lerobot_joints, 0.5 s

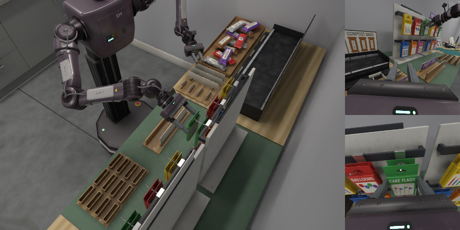R joints 61 32 -47 87 -36 -46 -102, 755 -121 341, 89 16 -42, 18 -98 0, 76. L joints -18 95 -51 114 59 18 -110, 434 326 179, 87 -50 -6, -50 -87 0, 26. Torso joints 756. Base. Camera 1084 -567 1153, -41 42 -81, 72 69 0
{"right_j1.pos": 60.9, "right_j2.pos": 32.1, "right_j3.pos": -46.5, "right_j4.pos": 86.6, "right_j5.pos": -35.6, "right_j6.pos": -45.5, "right_j7.pos": -102.3, "right_grip.pos": 69, "left_j1.pos": -18.4, "left_j2.pos": 94.9, "left_j3.pos": -50.7, "left_j4.pos": 114.1, "left_j5.pos": 58.7, "left_j6.pos": 17.6, "left_j7.pos": -110.2, "left_grip.pos": 23, "t1.pos": 756.4, "forward.pos": 0.0, "left.pos": 0.0, "turn_left.pos": 0.0}

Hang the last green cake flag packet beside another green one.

{"right_j1.pos": 62.7, "right_j2.pos": 29.4, "right_j3.pos": -49.2, "right_j4.pos": 79.9, "right_j5.pos": -31.3, "right_j6.pos": -42.7, "right_j7.pos": -105.7, "right_grip.pos": 67, "left_j1.pos": -18.5, "left_j2.pos": 95.0, "left_j3.pos": -50.8, "left_j4.pos": 114.2, "left_j5.pos": 58.9, "left_j6.pos": 17.6, "left_j7.pos": -110.2, "left_grip.pos": 23, "t1.pos": 756.4, "forward.pos": 0.0, "left.pos": 0.1, "turn_left.pos": 0.0}
